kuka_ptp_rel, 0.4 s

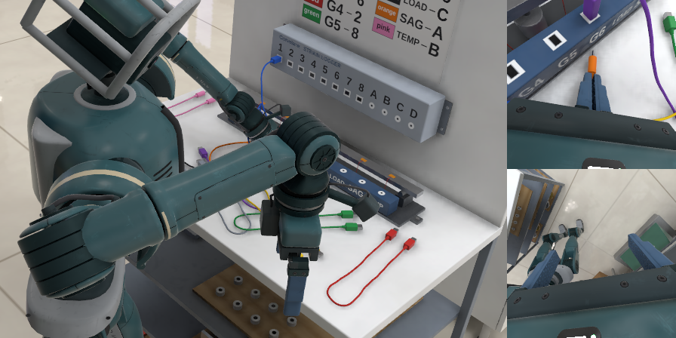R joints 7 123 20 109 -49 102 -153, 312 -366 412, 0 0 -100, 0 -100 0, 110. L joints 53 91 -92 104 -120 10 23, 432 465 22, 67 -13 -73, -20 -98 -1, 2. Torso joints 485. Base. Camera 171 -1109 1090, 9 82 -56, 100 -5 8

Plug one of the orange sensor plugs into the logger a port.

R: PTP_REL {A1 -0.06, A2 0.03, A3 0.02, A4 -0.02, A5 0.01, A6 -0.03, A7 -0.01}
L: PTP_REL {A1 0.02, A2 0.70, A3 -1.12, A4 2.08, A5 -10.06, A6 0.01, A7 9.87}
L: GRIP(15.2)
